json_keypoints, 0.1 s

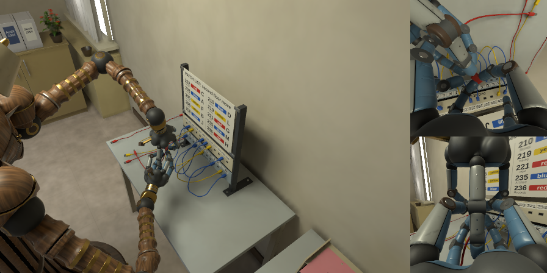R 638 107 1024, 61 73 31, 69 -29 -67, 29, tips 0 -25 178, 24 0 177, 0 24 177, -25 0 177. L 664 141 1028, 20 23 -95, -77 64 -1, 9, tips 0 14 162, 115 0 177, 0 -15 162, -118 0 177. Base. Camera 374 -920 2049, 33 68 -65, 91 -42 2
{"right": {"points": [565.4, 19.2, 986.8, 621.3, 114.1, 1040.4, 655.0, 100.1, 1007.6], "thumb": [0.0, -24.5, 177.5], "index": [23.8, 0.0, 177.1], "middle": [0.1, 24.1, 177.1], "ring": [-24.5, 0.3, 176.9]}, "left": {"points": [640.0, 113.0, 1142.1, 653.3, 150.2, 1027.9, 675.6, 131.6, 1028.1], "thumb": [0.0, 14.0, 162.1], "index": [114.9, 0.0, 176.8], "middle": [-0.4, -14.7, 162.1], "ring": [-117.7, 0.0, 176.7]}, "base": [0.0, 0.0, 0.000]}

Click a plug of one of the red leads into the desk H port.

{"right": {"points": [572.1, 28.6, 986.4, 629.0, 123.3, 1039.0, 661.4, 109.6, 1007.4], "thumb": [0.0, -23.6, 176.9], "index": [21.7, 0.0, 176.9], "middle": [0.1, 22.0, 176.9], "ring": [-22.5, 0.3, 176.7]}, "left": {"points": [640.3, 113.5, 1142.3, 656.9, 147.8, 1028.1, 672.3, 134.9, 1028.2], "thumb": [0.0, 6.1, 156.5], "index": [115.1, 0.1, 176.7], "middle": [-0.3, -0.6, 152.2], "ring": [-117.4, 0.0, 176.8]}}
